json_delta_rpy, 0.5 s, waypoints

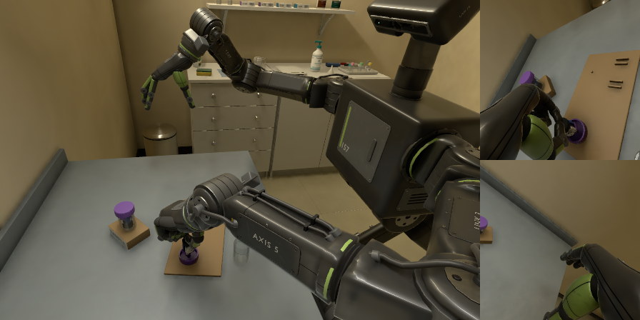R 549 -214 999, 0 0 -100, 100 0 0, 96, tips 15 -12 123, 21 106 124, 4 106 125, -13 107 122, -28 104 102. L 521 109 816, 4 -2 -100, -62 78 -4, 0, tips 17 -40 105, 20 -51 106, 6 -43 71, -10 -40 63, -21 -39 57. Base. Camera 500 518 1272, -18 -83 -53, -98 18 5

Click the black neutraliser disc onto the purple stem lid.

{"right": {"position": {"x": 1.3, "y": 0.3, "z": -0.7}, "rotation": {"roll": 0.0, "pitch": 0.1, "yaw": 0.0}}, "left": {"position": {"x": 0.0, "y": 0.8, "z": 1.8}, "rotation": {"roll": 0.6, "pitch": 0.7, "yaw": 0.0}, "thumb": {"thumb_x": 1.0, "thumb_y": -5.0, "thumb_z": -1.2}, "index": {"index_x": 0.8, "index_y": 5.4, "index_z": -1.9}, "middle": {"middle_x": 0.1, "middle_y": -0.1, "middle_z": -5.0}, "ring": {"ring_x": 0.0, "ring_y": 0.1, "ring_z": -4.9}, "little": {"little_x": -0.3, "little_y": -0.7, "little_z": -3.8}}}
